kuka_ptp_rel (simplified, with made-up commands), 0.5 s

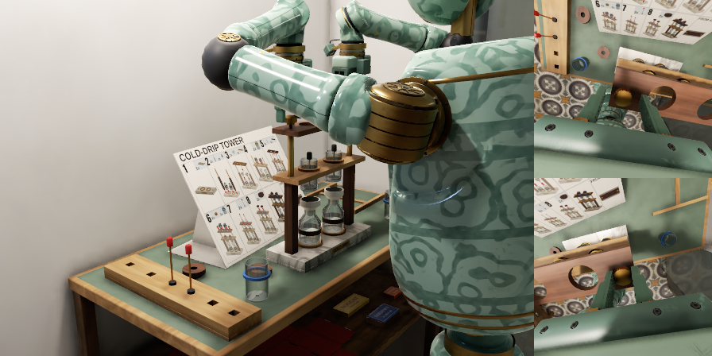R joints 116 51 -85 106 154 -132 107, 454 -247 359, 0 0 -100, -1 -100 0, 27. L joints 113 11 -80 88 149 -128 125, 456 4 363, 0 -1 -100, 0 -100 1, 54. Torso joints 301. Base. Camera -297 960 564, 63 -73 -27, -76 -65 -2

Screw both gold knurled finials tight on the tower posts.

R: PTP_REL {A1 -0.03, A2 -0.05, A3 -0.01, A4 -0.07, A5 -0.02, A6 0.00, A7 -0.02}
R: GRIP(16.9)
L: PTP_REL {A1 -0.60, A2 0.18, A3 -0.09, A4 0.40, A5 -0.78, A6 0.40, A7 -0.20}
L: GRIP(13.7)
